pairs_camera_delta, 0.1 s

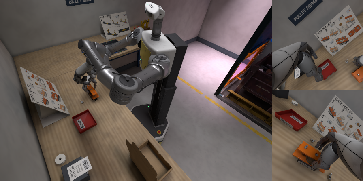R -377 -12 1181, -5 70 71, -79 41 -45, 52, tips 13 16 134, 26 84 135, 7 85 136, -11 43 71. L -324 -56 898, -5 69 72, 86 -34 38, 22, tips 15 -24 122, 17 -77 124, 7 -47 80, -11 -43 72. Base. Camera 938, 4 -70 -72

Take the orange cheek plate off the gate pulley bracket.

R: position x=+0 y=+0 z=+0 grip=-9 thumb thumb_x=+1 thumb_y=+5 thumb_z=+0 index index_x=+0 index_y=-5 index_z=+0 middle middle_x=+0 middle_y=-6 middle_z=+0 ring ring_x=+0 ring_y=+0 ring_z=+0 | L: position x=+0 y=+0 z=+0 grip=+1 thumb thumb_x=+0 thumb_y=+0 thumb_z=+0 index index_x=+0 index_y=+0 index_z=+0 middle middle_x=+0 middle_y=+0 middle_z=+0 ring ring_x=+0 ring_y=+0 ring_z=+0
